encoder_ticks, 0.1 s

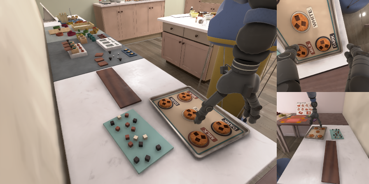R joints 103 9 -110 99 -70 10 46, 705 110 840, 0 1 -100, -69 73 1, 152, tips 0 -89 177, 15 87 178, -15 86 178. Torso joints 619. Camera 1164 145 1219, -60 -55 -58, -66 75 -5
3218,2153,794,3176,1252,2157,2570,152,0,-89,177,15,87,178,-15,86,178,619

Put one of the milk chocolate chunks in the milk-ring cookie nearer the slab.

3229,2165,790,3173,1252,2167,2517,132,0,-78,176,15,75,178,-15,74,178,619
